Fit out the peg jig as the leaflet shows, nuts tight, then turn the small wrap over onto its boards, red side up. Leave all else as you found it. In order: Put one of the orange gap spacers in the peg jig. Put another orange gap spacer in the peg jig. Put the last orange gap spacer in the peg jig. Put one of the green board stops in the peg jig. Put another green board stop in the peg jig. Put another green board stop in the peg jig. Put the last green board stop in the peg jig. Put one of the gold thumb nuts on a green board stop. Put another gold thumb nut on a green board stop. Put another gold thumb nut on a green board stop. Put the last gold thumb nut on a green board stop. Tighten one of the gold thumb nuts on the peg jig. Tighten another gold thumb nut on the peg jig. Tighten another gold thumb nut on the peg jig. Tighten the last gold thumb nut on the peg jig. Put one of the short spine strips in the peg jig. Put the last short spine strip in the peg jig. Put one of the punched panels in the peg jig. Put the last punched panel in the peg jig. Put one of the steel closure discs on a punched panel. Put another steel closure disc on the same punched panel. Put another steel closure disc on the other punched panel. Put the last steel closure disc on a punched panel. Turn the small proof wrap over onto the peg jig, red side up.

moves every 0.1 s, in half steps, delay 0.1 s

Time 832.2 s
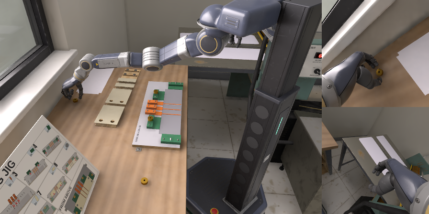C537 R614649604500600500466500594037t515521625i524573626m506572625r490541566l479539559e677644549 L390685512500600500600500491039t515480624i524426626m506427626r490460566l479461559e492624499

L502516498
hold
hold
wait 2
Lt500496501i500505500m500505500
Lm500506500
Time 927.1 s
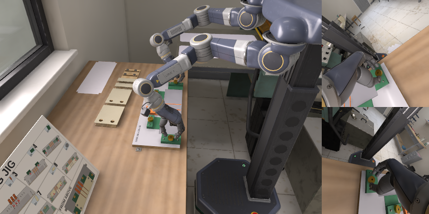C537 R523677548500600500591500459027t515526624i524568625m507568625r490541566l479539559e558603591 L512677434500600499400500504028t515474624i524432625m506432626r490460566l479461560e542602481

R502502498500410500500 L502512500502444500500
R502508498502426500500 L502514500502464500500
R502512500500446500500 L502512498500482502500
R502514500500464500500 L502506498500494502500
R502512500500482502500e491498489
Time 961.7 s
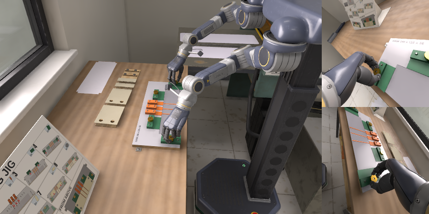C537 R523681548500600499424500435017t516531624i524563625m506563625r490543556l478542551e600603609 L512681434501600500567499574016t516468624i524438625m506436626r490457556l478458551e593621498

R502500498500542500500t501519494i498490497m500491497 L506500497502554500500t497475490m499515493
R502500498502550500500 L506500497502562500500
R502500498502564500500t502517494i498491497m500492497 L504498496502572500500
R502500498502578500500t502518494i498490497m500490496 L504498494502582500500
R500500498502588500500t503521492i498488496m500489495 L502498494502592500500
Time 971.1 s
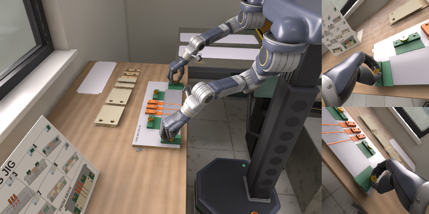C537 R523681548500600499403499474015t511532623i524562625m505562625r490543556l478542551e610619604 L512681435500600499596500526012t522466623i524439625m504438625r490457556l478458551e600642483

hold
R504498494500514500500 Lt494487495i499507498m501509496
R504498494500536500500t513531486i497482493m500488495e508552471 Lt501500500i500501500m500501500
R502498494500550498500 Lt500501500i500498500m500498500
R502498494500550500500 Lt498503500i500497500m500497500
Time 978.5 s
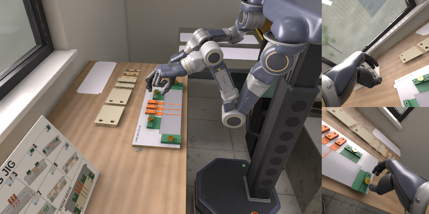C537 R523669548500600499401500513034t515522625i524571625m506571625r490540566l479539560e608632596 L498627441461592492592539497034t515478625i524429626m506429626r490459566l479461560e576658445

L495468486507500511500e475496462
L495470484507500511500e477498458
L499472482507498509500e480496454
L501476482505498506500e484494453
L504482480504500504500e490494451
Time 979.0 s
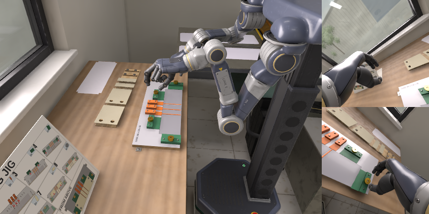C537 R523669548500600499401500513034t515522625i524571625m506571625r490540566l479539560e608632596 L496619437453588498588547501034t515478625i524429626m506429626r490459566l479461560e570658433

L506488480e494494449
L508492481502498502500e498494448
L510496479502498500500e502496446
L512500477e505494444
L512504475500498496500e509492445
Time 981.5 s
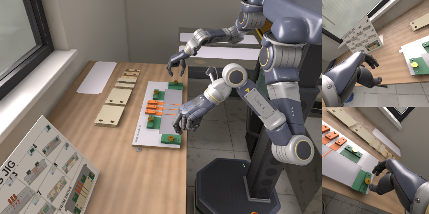C537 R523669548500600499401500513034t515522625i524571625m506571625r490540566l479539560e608632596 L524644404493600496597508524034t515478625i524429626m506429626r490459566l479461560e605644382

L518520501505498492500e518498501
L516516501505498492500e514498501
L514510501502500494500e510498501
L510506501e506500500
L506504500500500498500e504500500
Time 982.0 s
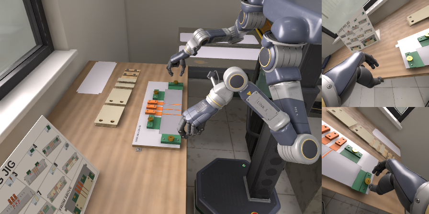C537 R523669548500600499401500513034t515522625i524571625m506571625r490540566l479539560e608632596 L529648405500600499597501525034t515478625i524429626m506429626r490459566l479461560e610644383

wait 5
L502498500
hold
L502498500
hold
hold
hold
Rt500496500i499505501m500496498
Rt500486501i497516502m499483487
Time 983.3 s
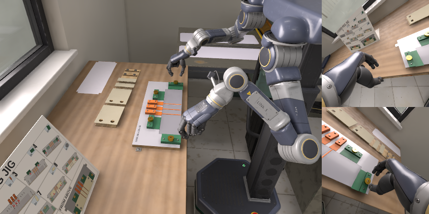C537 R523669548500600499401500513034t515522625i524571625m506571625r490540566l479539560e608632596 L529648405500600499597500525034t515478625i524429626m506429626r490459566l479461560e610644383

Rt500474500i496526500m499474469
Rt500470498i495525498m500477459
Rt500478497i494519496m501489467
Rm501498480
Rm500500491
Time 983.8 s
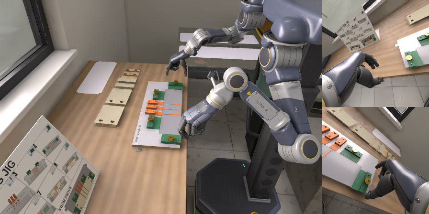C537 R523669548500600499401500513065t515492624i518601625m506543584r490540566l479539560e608632596 L529648405500600499597500525034t515478625i524429626m506429626r490459566l479461560e610644383

Rm500500495
hold
hold
B501498505
B503493516
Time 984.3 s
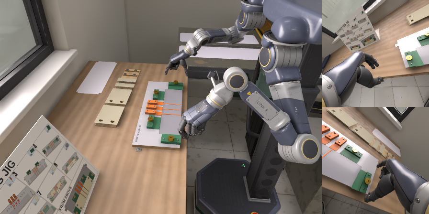C537 R523669548500600499401500513071t515488623i515605623m506544574r490540566l479539560e608632596 L529648405500600500597500525034t515478625i524429626m506429626r490459566l479461560e610644383

B505486530
L502498504 B508480543
B510476554
B512473562
R500500500 B513470568
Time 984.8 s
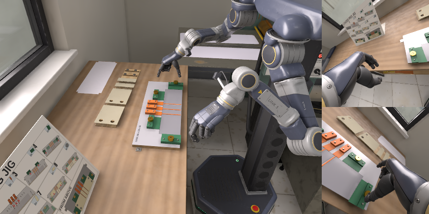C537 R510669542500600499400500498071t515488623i515605623m506543574r490540566l479539560e590632602 L539648402500600500592500540034t515478625i524429626m506429626r490459566l479461560e620644391

B513469571
B513469570
B513471566
B511474560
B509478551
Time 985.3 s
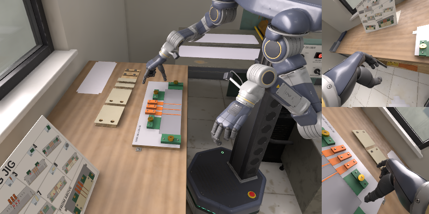C537 R491669527500600499404500471071t515488623i515605623m506543574r490540566l479539560e552632606 L555648400501600500578500563034t515478625i524429626m506429626r490459566l479461560e637644411

B507483539
B505489525
B502495512
hold
hold
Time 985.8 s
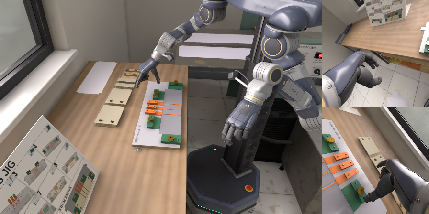C537 R485669520501600499408500461071t515488623i515605623m506543574r490540566l479539560e534632604 L562648400501600500571500571034t515478625i524429626m506429626r490459566l479461560e644644422

hold
hold
hold
hold
hold
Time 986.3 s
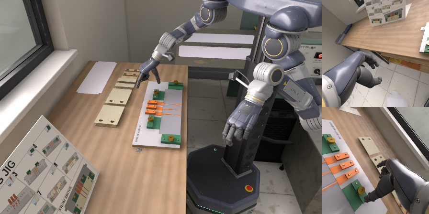C537 R485669520500600499408500461071t515488623i515605623m506544574r490540566l479539560e534632604 L563648400501600500571500571034t515478625i524429626m506429626r490459566l479461560e644644422

hold
hold
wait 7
R485500511500490500500t500513502i500486502
R466500523500476500500t500516500i499481497
R445500538500462500500t500516497i500483495
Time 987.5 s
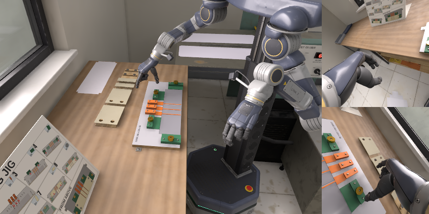C537 R483670521501600500410500456062t515494624i515598625m506543574r490540566l479539560e534631605 L563648400501600500571500571034t515478625i524429626m506429626r490459566l479461560e644644422

R428500548500452500500t500511491i500486484
R422498552500450500500t501512484i501490486
R420498552498450500500t501510486i500497492
R418496549498450502500t500505491i501498496
R418496549498448502500t499501500i500499500
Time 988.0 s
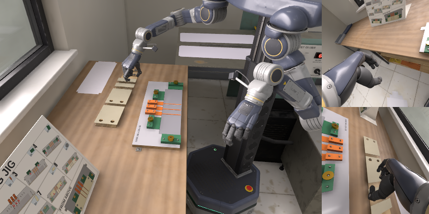C537 R462670535501600501438501421031t516515608i516579609m506543574r490540566l479539560e529613613 L563648400501600500571500571034t515478625i524429626m506429626r490459566l479461560e644644422

R422500548500446502500t500505501i501493497m500500498r500501498l500501498
R426504546500446502500t500504499i500498499m500500499r500500499l500500499
R434514541498452500500t501501498i500501500m500500501r499500500l501500500
R447536534500466500500m500500501r500500501l500500501
R466552523500480502500t500498499r500500501
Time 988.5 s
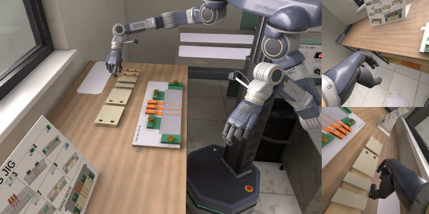C537 R441672546501600500481500402026t516518607i516576607m506543574r490540565l479539559e514613602 L562648400501600500571500571034t515478625i524429626m506429626r490459566l479461560e644644422

R487552511
R500540504502498502500e495510488
R504524502
R502512502
R502512500
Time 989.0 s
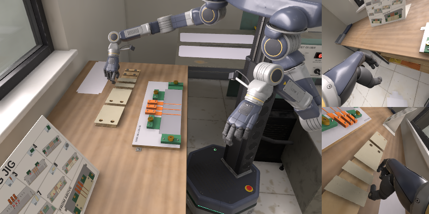C537 R438684549500600500488500401028t516517607i516577608m506544574r490540566l478539560e510617595 L563648400501600500571500571034t515478625i524429626m506429626r490459566l479461560e644644422

R502508500
R502504500
R502500500
hold
hold
R504504500500502500500
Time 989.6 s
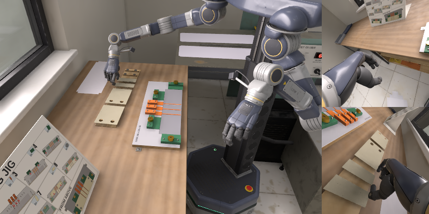C537 R438685549500600500488500401028t516517607i516577608m506544574r490540566l478539560e510618594 L563648400501600500571500571034t515478625i524429626m506429626r490459566l479461560e644644422

R506512500500504500500
R506514500
R504514500
R502514500
R502512500
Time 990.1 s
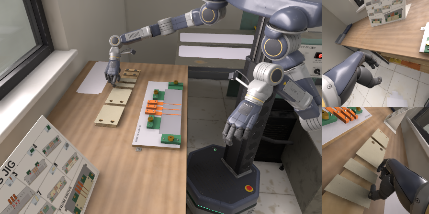C537 R438689549500600500486500401028t516517607i516577608m506544574r490540566l478539560e510619594 L563648400501600500571500571034t515478625i524429626m506429626r490459566l479461560e644644422

hold
hold
hold
hold
Rt501505500i501495500
hold
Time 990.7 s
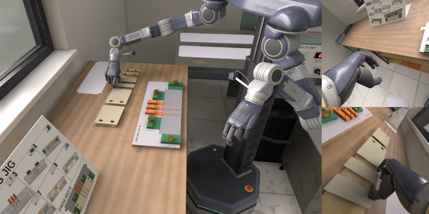C537 R438690549500600500486500401028t516517607i516577608m506544574r490540566l478539560e510620594 L563648400501600500571500571034t515478625i524429626m506429626r490459566l479461560e644644422

Ri501495500
Rt500502500i500495500
Rt500502500i500495500
Ri500495500
Rt499498500i500499499
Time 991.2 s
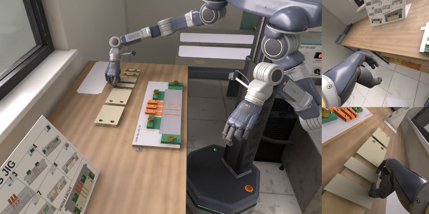C537 R438690549500600500486500401019t517522607i517569608m506544574r490540566l478539560e510620594 L563648400501600500571500571034t515478625i524429626m506429626r490459566l479461560e644644422

Rt500501499i501497498m500500498r500500498l501500499
R502488500m500500497r500500497l501500497
R502468500t501504499i501495499m500500497
R506444498t500505499i501494499m500500497r500500497
R512420495i501493498m500500497r500500497l500500498e508464531
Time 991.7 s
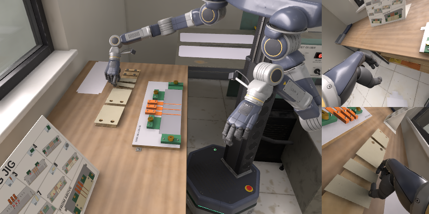C537 R438687549500600500486500401019t517522607i517568607m506544572r490540564l479539557e511619595 L562648400501600500571500571034t515478625i524429626m506429626r490459566l479461560e644644422

R525418488500488500500t500506498i501492497m500500497l500500498e504460526
R544440482500464500500t500507497i501491496m500500497r500500497l500501498e495472510
R559464471500446500500e490486497
R569484464500438500500t500509497i502490496m500500497r500501498l501501498e489496491
R577496462500434498500e489498489
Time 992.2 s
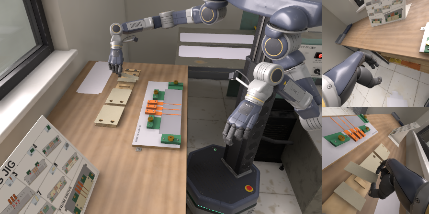C537 R447670544499600500510500400019t517522607i517568608m506544567r490540560l479540554e511611600 L563648400501600500571500571034t515478625i524429626m506429626r490459566l479461560e644644422

R582498461500434498500i502489495m500500497r500501498l500501498e487498487
R584498459500434498500e487498485
R584498459498434498500e484498481
R582500461498434498500i501489496m500501499r499501498l500501499e484500479
R582500461500434500500e480500474
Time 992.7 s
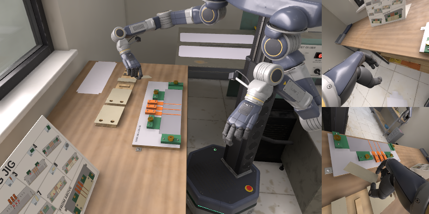C537 R469669533500600500567500426019t517522608i518568608m506544564r490541558l478541552e508611597 L563648400501600500571500571034t515478625i524429626m506429626r490459566l479461560e644644422

R582500459500434500500e476498470
R582498461500434498500e475498464
R582498461500434498500e473496460
R582500461500436500500
R582500461500436500500
